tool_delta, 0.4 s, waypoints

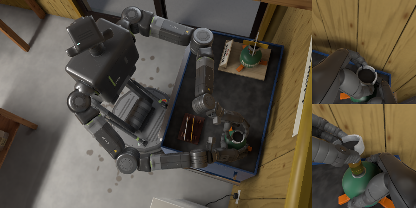R 188 1372 253, 38 64 67, 88 -2 -48, 94, tips 20 -10 123, 22 99 125, 4 100 125, -12 98 122, -27 93 108. L 185 1264 258, 19 75 -64, -96 0 -28, 48, tips 16 -15 124, 24 -78 125, 7 -78 125, -10 -42 56, -22 -42 51. Base. Camera 1424, -12 94 31, 99 13 0

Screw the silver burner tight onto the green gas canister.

R492499505501499501485t495545501i499474502m500486500r500494500l500501499 L499499501483500519486t498483497i499510498m499510498r500500500l500500500 B500499500
